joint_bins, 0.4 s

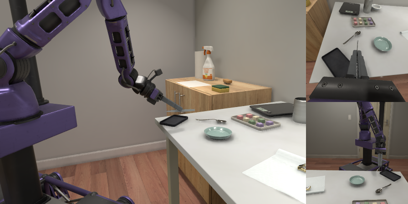R joints -37 46 31 123 40 -53 147, 356 471 823, 66 48 -58, 59 -80 1, 2. Torso joints 63. Camera 714 -341 1063, -50 84 -23, 87 50 -6

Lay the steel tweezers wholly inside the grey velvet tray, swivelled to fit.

132 141 132 123 78 146 123 0 128
